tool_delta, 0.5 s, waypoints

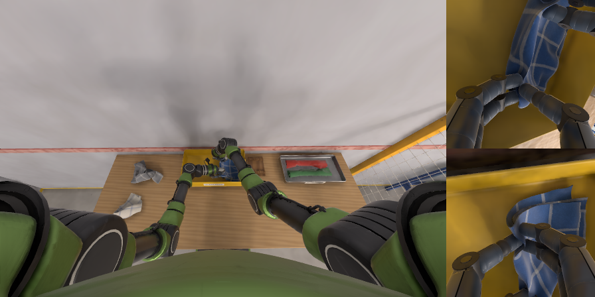R -13 908 474, 13 99 11, 99 -12 -4, 0, tips 0 -5 141, 12 6 144, -12 6 144. L -13 907 370, 51 84 16, 82 -54 21, 0, tips 0 7 142, 12 -7 145, -12 -7 144. Base. Head 0 58. Camera 978, 0 85 53, 100 0 0

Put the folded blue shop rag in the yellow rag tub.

R495458527498500500500t500519488i500484492m500484491 L509451508501500500500t500478486i500518491m500517491 B500500500
